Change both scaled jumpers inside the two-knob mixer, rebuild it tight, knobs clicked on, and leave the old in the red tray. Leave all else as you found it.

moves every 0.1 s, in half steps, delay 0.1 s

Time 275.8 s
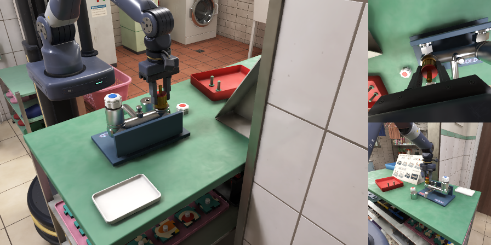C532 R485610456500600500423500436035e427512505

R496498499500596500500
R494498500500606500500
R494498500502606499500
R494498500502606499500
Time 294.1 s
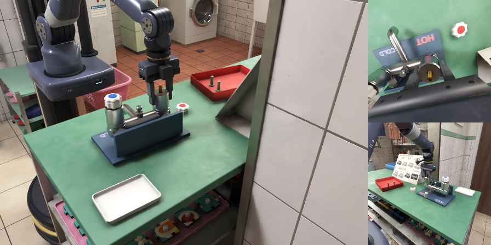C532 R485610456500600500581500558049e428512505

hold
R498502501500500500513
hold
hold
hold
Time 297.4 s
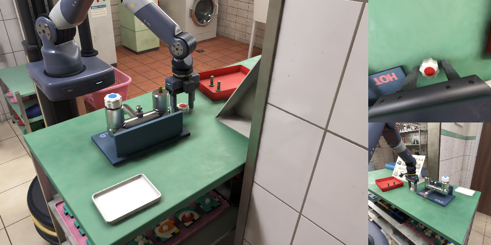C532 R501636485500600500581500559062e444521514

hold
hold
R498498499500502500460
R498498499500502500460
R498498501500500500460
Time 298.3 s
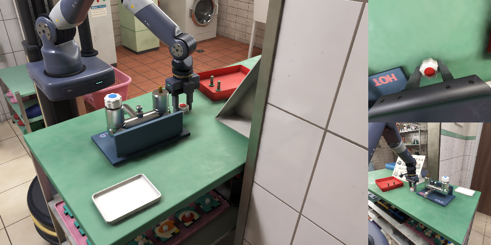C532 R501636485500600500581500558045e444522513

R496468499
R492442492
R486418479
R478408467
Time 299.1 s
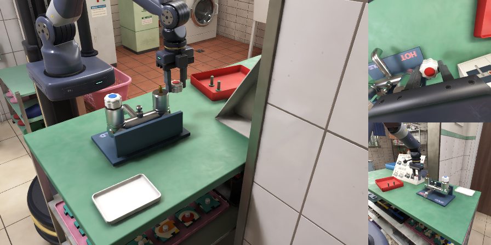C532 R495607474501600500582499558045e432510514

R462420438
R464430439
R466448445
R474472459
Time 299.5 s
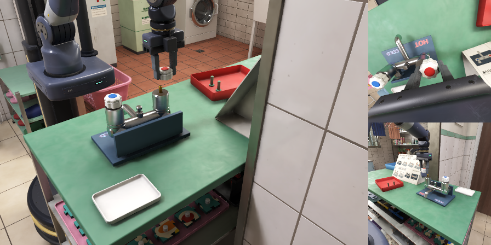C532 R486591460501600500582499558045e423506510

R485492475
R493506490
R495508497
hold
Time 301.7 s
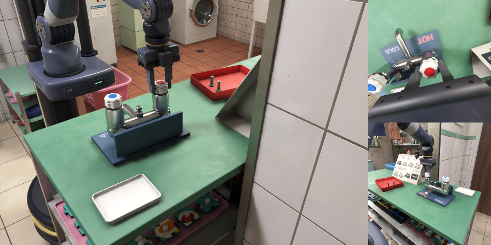C532 R485601456501600499582500558045e425509507

R498492499
hold
hold
R498492499500500500517
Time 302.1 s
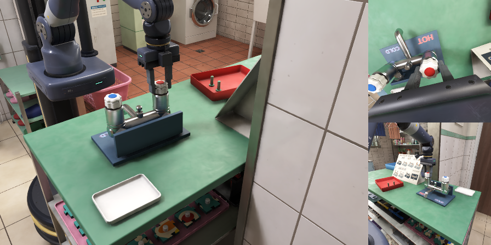C532 R485601456500600500582500558045e425509507

hold
hold
hold
R496496501
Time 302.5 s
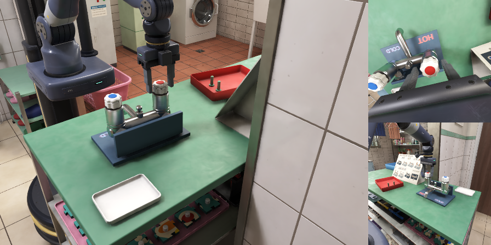C532 R485600456500600500582500558062e425509507

R496480501
R496460501
R493442506
R485426513
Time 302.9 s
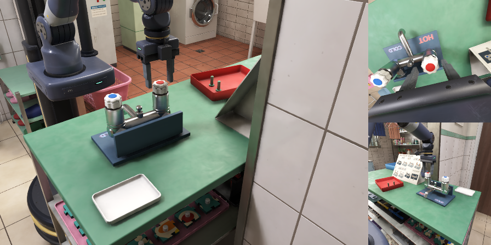C532 R484594456500600500582500558062e424508508

R472418525
R460418534
R454428542
R453448540
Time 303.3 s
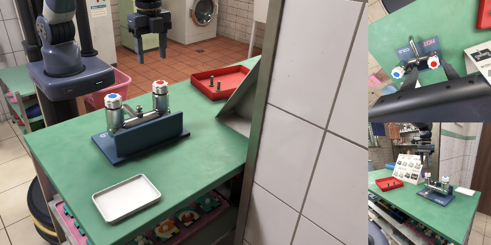C532 R478577462501600499582500558062e416501514

R463480531
R476506519
R490512509
hold
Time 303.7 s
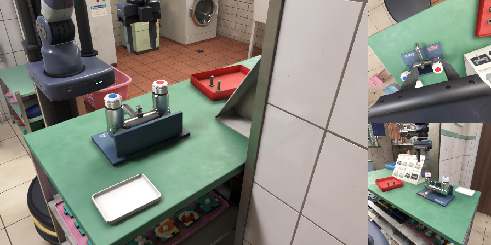C532 R471574468500600500582500558062e409496521

R498500501
hold
hold
hold
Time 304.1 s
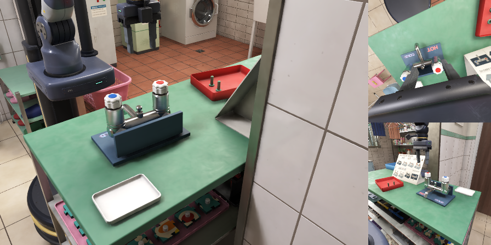C532 R471575468500600500582500558062e408496521

hold
hold
hold
hold
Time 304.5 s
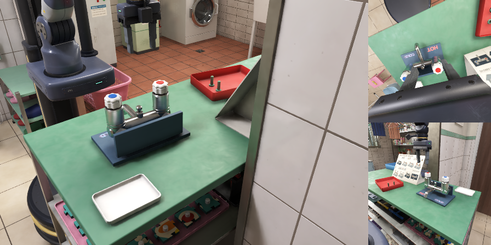C532 R471575468500600500582500558062e409496521

done
